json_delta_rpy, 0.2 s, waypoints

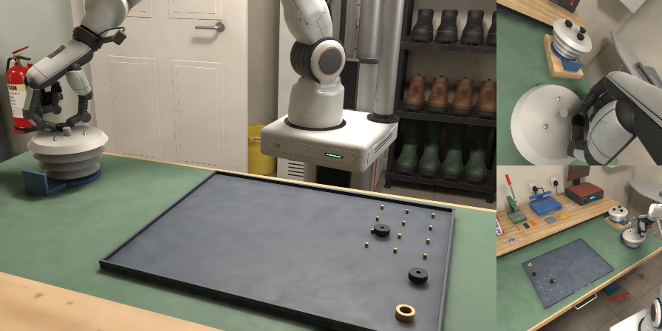R 622 -362 923, 1 -1 -100, 86 -51 1, 8, tips 23 44 155, 26 84 157, 9 63 99, -14 58 88, -31 57 80. Base. Camera 1359 528 1263, -81 -46 -36, -50 87 0

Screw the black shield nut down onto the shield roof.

{"arm": {"position": {"x": 0.1, "y": 0.6, "z": 1.0}, "rotation": {"roll": 0.8, "pitch": 0.4, "yaw": 0.0}, "grip": 0.11, "thumb": {"thumb_x": 1.1, "thumb_y": -5.1, "thumb_z": -0.8}, "index": {"index_x": 0.3, "index_y": 5.3, "index_z": -0.8}, "middle": {"middle_x": 0.0, "middle_y": 0.0, "middle_z": 0.1}, "ring": {"ring_x": -0.1, "ring_y": -0.1, "ring_z": -0.6}, "little": {"little_x": 0.3, "little_y": 0.0, "little_z": 0.1}}, "base": {"forward": -0.5, "left": -0.2, "turn_left": 0.0}}
